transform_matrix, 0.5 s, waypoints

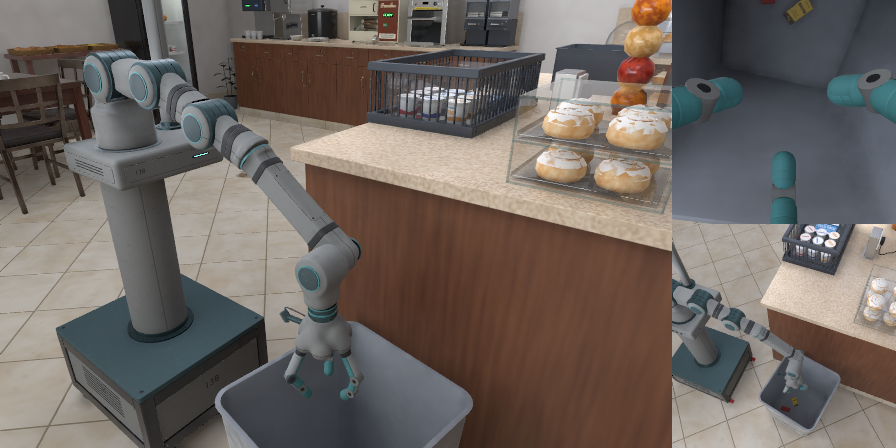R 740 -38 495, 3 0 -100, 44 90 1, 73, tips 0 -45 175, 41 23 177, -41 23 176. Camera 1242 -632 1237, -56 71 -42, 79 62 -1
matrix: -0.896 0.442 0.034 0.740 0.442 0.897 -0.003 -0.038 -0.032 0.012 -0.999 0.495; gripper: 0.073; thumb: 0.000 -0.045 0.175; index: 0.041 0.023 0.177; middle: -0.041 0.023 0.176

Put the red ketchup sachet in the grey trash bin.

matrix: -0.897 0.442 0.018 0.702 0.442 0.897 -0.001 -0.040 -0.017 0.008 -1.000 0.566; gripper: 0.108; thumb: 0.000 -0.059 0.178; index: 0.051 0.029 0.178; middle: -0.051 0.029 0.178
